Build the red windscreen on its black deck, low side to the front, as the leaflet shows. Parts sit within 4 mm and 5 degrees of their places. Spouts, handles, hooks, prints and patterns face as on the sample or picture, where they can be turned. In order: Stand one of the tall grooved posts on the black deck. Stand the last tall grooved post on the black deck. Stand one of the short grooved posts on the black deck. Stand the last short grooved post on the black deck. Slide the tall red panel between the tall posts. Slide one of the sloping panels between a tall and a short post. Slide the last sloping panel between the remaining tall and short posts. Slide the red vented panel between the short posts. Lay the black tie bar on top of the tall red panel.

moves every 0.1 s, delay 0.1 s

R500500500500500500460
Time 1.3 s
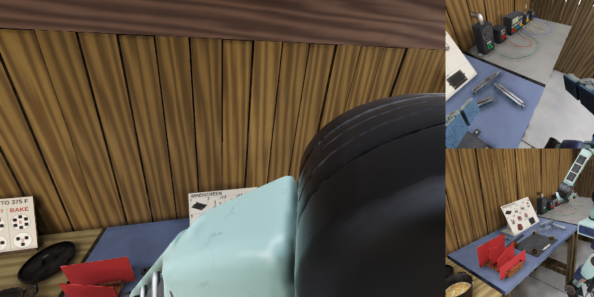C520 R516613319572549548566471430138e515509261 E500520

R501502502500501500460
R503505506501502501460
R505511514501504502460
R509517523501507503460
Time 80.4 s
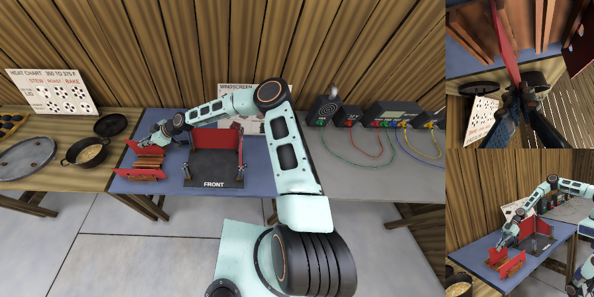C554 R401650369418557506496505400002e531567342 E511554

hold
hold
R500496499
R500491499
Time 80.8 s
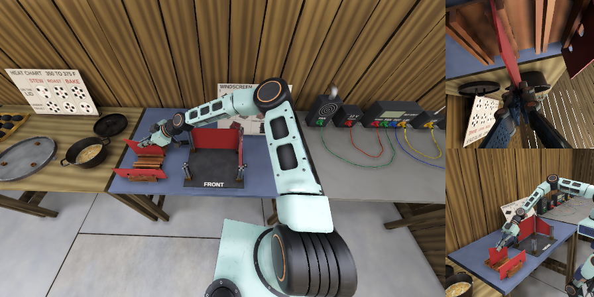C554 R401650369418557506496504400002e531567342 E511554

R500482499
R501474499
R503469499500502500500
R505469499500505501500
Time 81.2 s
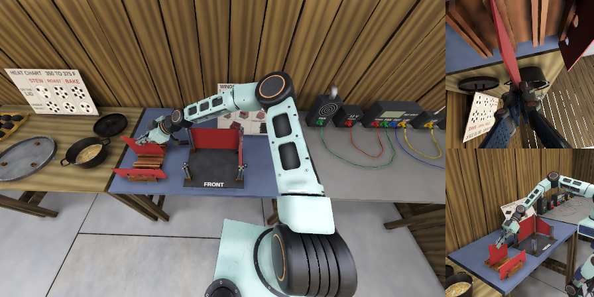C554 R401643368418557506496505400002e532561340 E511554

R510472499500509501500
R515476498500512500500
R519480497500515500500
R522482497499518501500
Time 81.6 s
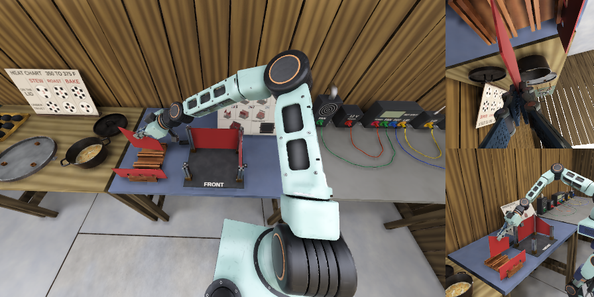C554 R406630367419556519481505402002e533541332 E511554

R522483497499518501500
R523483497499519500500
R522483496500518500500
R522482496500519500500e487465465
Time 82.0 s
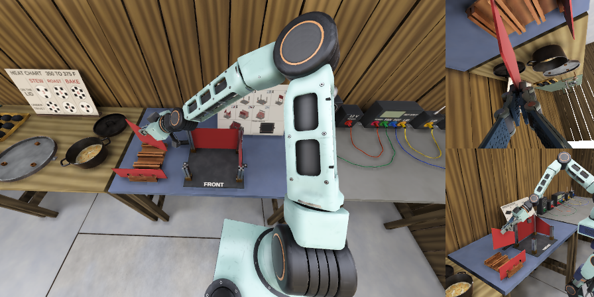C554 R416622366427555540454503411002e530524319 E511554

R522482497499519500500
R522483497499518500500
R522482496500518500500
R522482496500519500500
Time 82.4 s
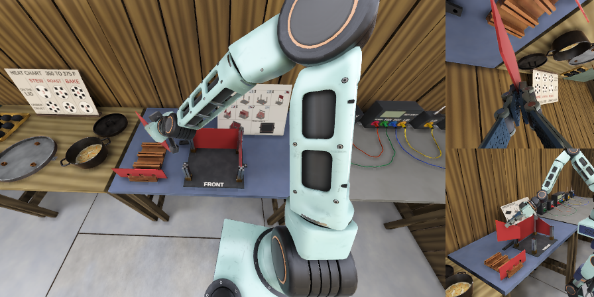C554 R425616365438555556434503425002e526514307 E511554

R522482496499519500500
R522482495499519500500
R521483496500518500500
R522483496500518501500
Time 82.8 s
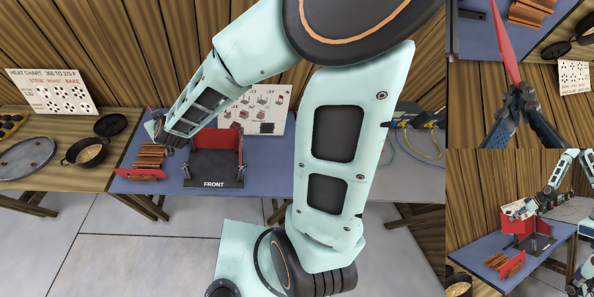C554 R435608363456555571416502447002e521505291 E511554

R522483496499519501500
R522482496499519500500
R521482496500518500500
R521484495500518501500
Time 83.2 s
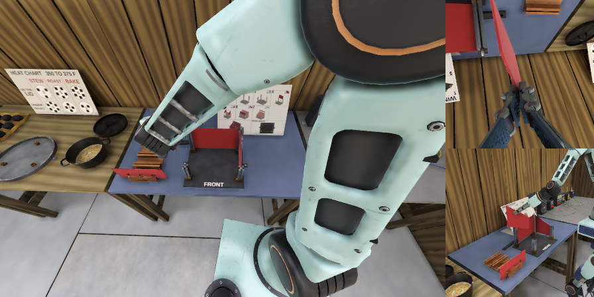C554 R447599361480555581403501476002e520500279 E511554

R519488495500517501500
R517494497499515500500
R512503498499511500500
R507510499500507500500
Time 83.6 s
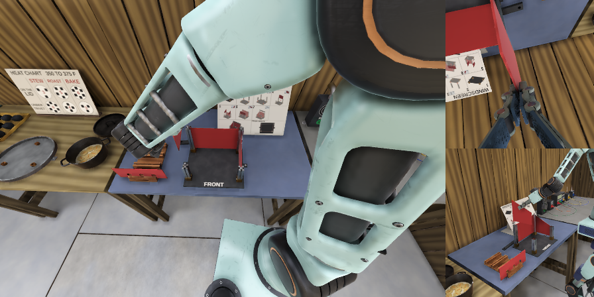C554 R455595360498555583400500497002e519500277 E511554

R503511499e495505514
R501509499500501500500
R500505500
hold
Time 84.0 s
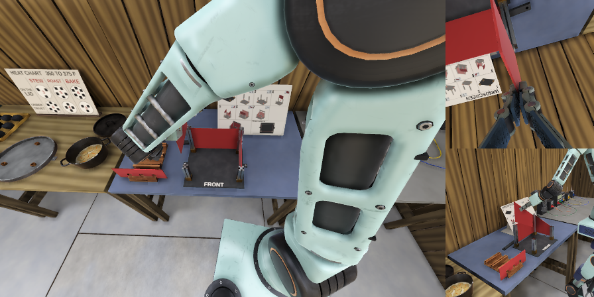C554 R457599359504555583400500504002e517502282 E511554

hold
hold
R500501500
R500504500
R500507500
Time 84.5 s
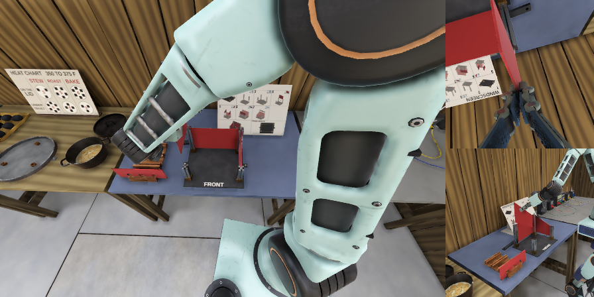C554 R457600359504555583400500504002e517502283 E511554

R500509500
R500510499
R500512499
R500517499
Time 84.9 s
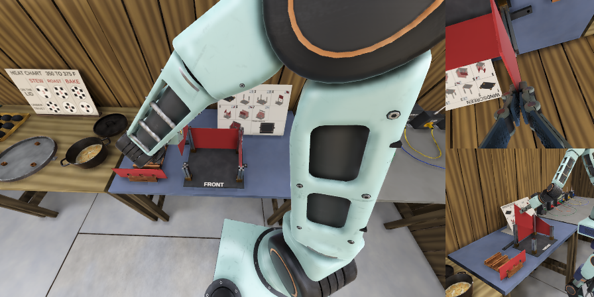C554 R457604359504555583400500504002e515504286 E511554

R500527499
R500539501
R502550506
R503555513
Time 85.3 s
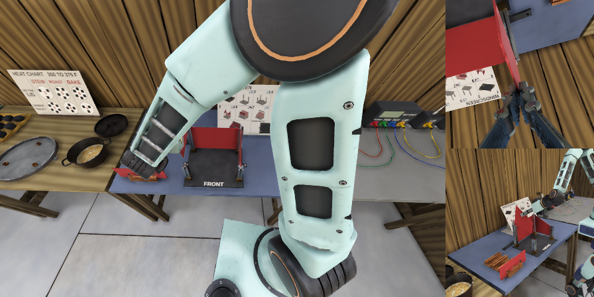C553 R455610358503552586400500503003e510508293 E511554

R504555517
R503553519
R503548521
R503540521
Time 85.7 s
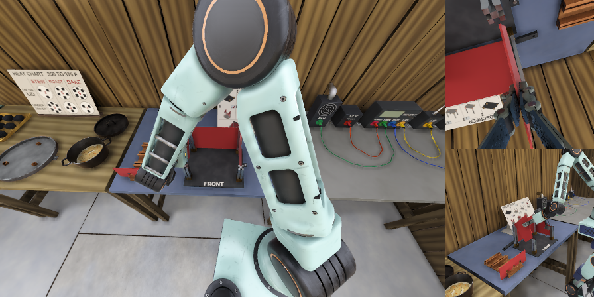C554 R455629355503555584400500503003e501517304 E511554

R503529517
R502519510e497515515
R502511510
R502507510499501500500
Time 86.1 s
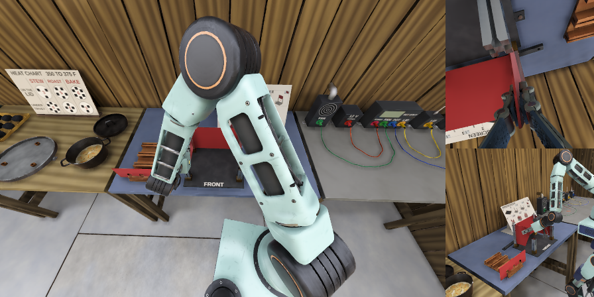C554 R456641357503555584400500503002e496527311 E511554

hold
hold
R502505508
R501503505499500500500
R501500501500500500500
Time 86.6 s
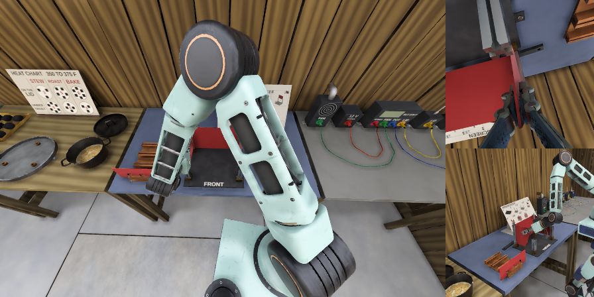C554 R456642357503554584400500503002e495527311 E511554

R500498496
R500497491
R502498488
R510501489502500500500
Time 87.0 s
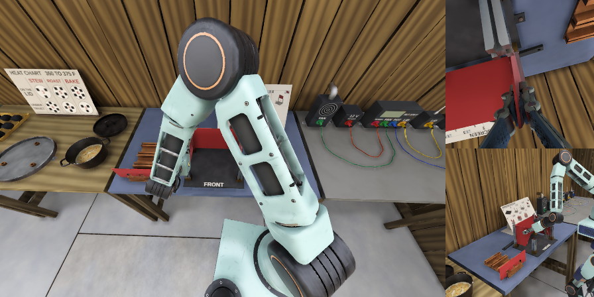C554 R456641354503555584400500503002e495526308 E511554

R519504492502500501500
R524506494502500501500
R526507495502501501500
R525509497
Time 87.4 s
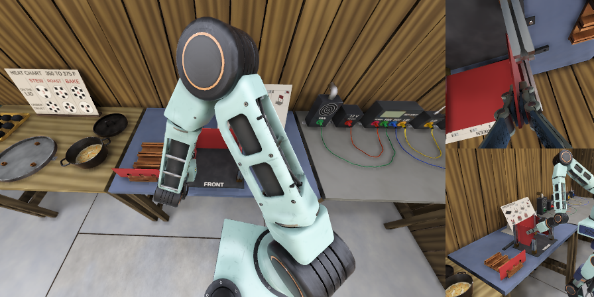C554 R463642350502553585400499503002e495526309 E511554

R522509499
R517508499
R512506499
R506503500
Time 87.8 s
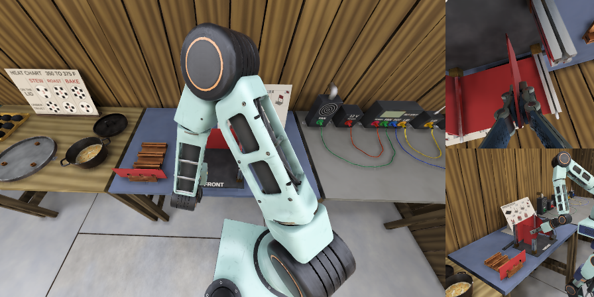C554 R472646349502552586400498504002e495528311 E511554

hold
R500500499501500500500
hold
hold
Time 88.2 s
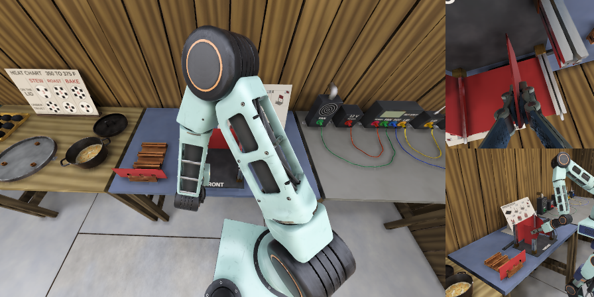C554 R474647349502551586400498504002e495529312 E511554

R500501500
R500503500
R500504500500499499500e499506506
R500505500e499507506
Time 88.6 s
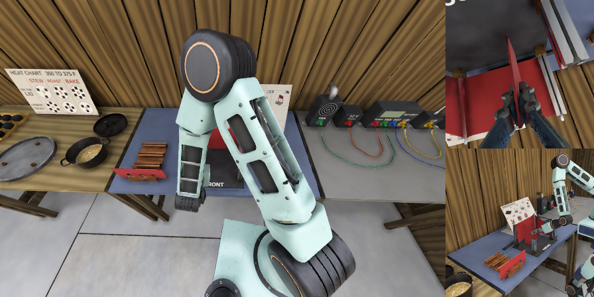C554 R474648349502551586400498504002e495530312 E511554

R500505500
R499503500501500500510
R499501500501500500504
hold
